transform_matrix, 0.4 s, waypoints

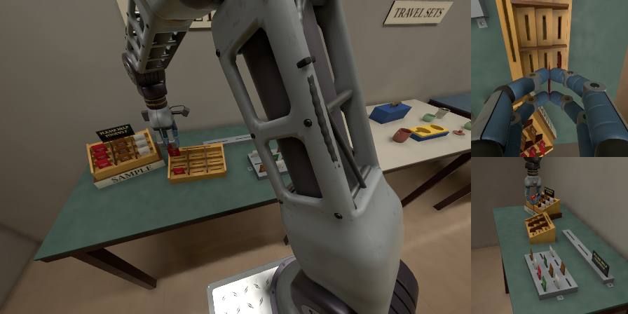R 811 272 169, 0 0 -100, -100 9 0, 0, tips 18 -6 146, 18 7 146, -18 6 147, -18 -8 146. Camera 306 168 527, 71 -20 -68, -27 -96 0
matrix: -0.092 -0.996 0.002 0.811 -0.996 0.092 0.000 0.272 0.000 -0.002 -1.000 0.169; gripper: 0.000; thumb: 0.018 -0.006 0.146; index: 0.018 0.007 0.146; middle: -0.018 0.006 0.147; ring: -0.018 -0.008 0.146

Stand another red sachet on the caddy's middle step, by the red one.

matrix: -0.084 -0.996 0.023 0.817 -0.996 0.084 0.005 0.271 -0.007 -0.022 -1.000 0.136; thumb: 0.018 -0.001 0.144; index: 0.018 -0.001 0.142; middle: -0.018 -0.004 0.142; ring: -0.018 0.001 0.142
